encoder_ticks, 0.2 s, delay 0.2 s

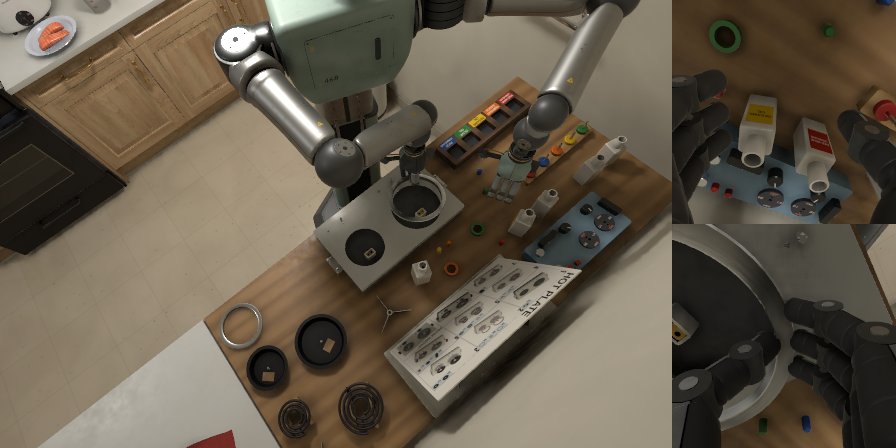R joints 85 -18 -114 105 -68 -9 39, 247 125 118, -3 1 -100, -99 13 3, 5, tips 0 -11 144, 23 9 146, 0 12 146, -23 9 146. L joints 95 70 -111 124 -75 -8 101, 394 344 185, 0 0 -100, -75 66 0, 73, tips 0 46 145, 23 -45 147, 0 -45 147, -23 -45 147. Torso joints 917. Base. Camera 826 -130 1204, -41 -1 -91, 26 96 -13
3020,1846,747,3245,1279,1945,2492,5,0,-11,144,23,9,146,0,12,146,-23,9,146,3125,2839,783,3458,1193,1955,3203,73,0,46,145,23,-45,147,0,-45,147,-23,-45,147,917,0,0,2048

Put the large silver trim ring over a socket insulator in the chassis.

3001,1883,743,3222,1312,1977,2435,0,0,16,128,23,-7,139,0,-6,139,-23,-7,139,3125,2839,783,3458,1193,1955,3202,74,0,47,145,23,-45,147,0,-45,147,-23,-45,147,917,0,0,2048
